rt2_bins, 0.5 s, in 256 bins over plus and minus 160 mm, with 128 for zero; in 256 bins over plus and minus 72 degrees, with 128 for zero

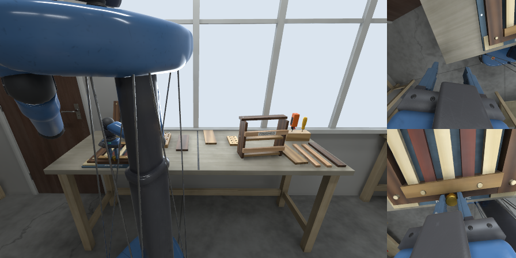R 342 -148 61, 1 0 -100, -84 -55 -1, 29. L 645 8 247, 10 -4 -99, -99 -1 -10, 63. Base. Camera -585 420 648, 47 -79 -38, -86 -51 0

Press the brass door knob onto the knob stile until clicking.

0 129 128 120 128 128 128 255 128 128 128 128 128 128 85 128 128 128
